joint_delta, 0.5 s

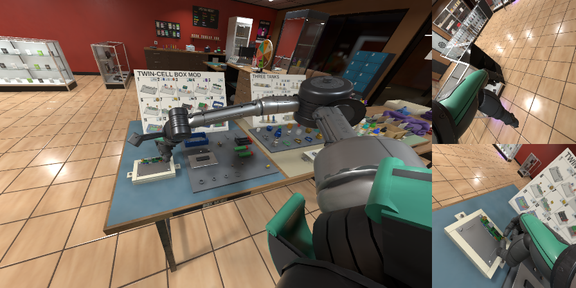R joints 121 58 -120 118 56 -59 75, 534 -194 36, 5 1 -100, 100 -4 5, 2, tips 20 34 105, 18 59 108, 7 44 72, -10 41 65, -21 40 59. L joints 109 68 -61 106 69 -112 58, 477 360 297, 0 0 -100, -85 -53 0, 96, tips 15 12 123, 21 -106 124, 4 -106 125, -13 -107 122, -28 -104 102. Torso joints 233. Base. Head -40 30. Camera 130 -58 400, 59 -56 -59, -64 -76 9

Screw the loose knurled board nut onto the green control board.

R500500500500499500500498t489502500i509496499m500500499r500500499l500500500
